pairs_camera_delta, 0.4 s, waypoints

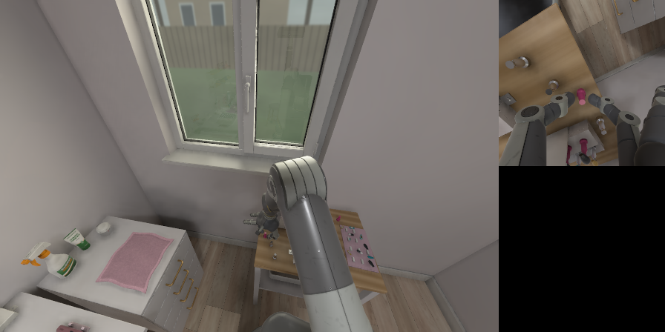R 88 368 910, -5 76 65, -75 -45 48, 23, tips 0 -25 176, 30 124 157, 0 22 178, -30 124 157. Base. Camera 891, 0 -79 -62

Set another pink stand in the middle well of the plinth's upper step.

position x=+0 y=+4 z=+3 rotation rx=+0.2 ry=-0.1 rz=+0.0 grip=-12 thumb thumb_x=+0 thumb_y=+6 thumb_z=+0 index index_x=+0 index_y=+0 index_z=+0 middle middle_x=+0 middle_y=-6 middle_z=+0 ring ring_x=+0 ring_y=-1 ring_z=+0 | base forward=+0 left=+0 turn_left=+0.0
